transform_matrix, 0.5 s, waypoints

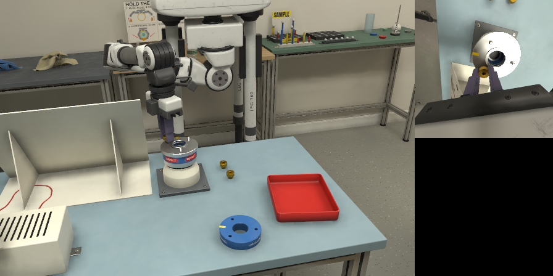R 633 -190 141, -1 0 -100, 86 51 -1, 20. Base. Camera 1557 -155 588, -89 7 -45, 10 99 -4
matrix: -0.512 0.859 -0.006 0.633 0.859 0.512 0.000 -0.190 0.003 -0.005 -1.000 0.141; gripper: 0.020
base: 0.000 0.000 0.000

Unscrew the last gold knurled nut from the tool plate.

matrix: -0.755 0.656 -0.005 0.632 0.656 0.755 -0.001 -0.189 0.003 -0.004 -1.000 0.141; gripper: 0.031
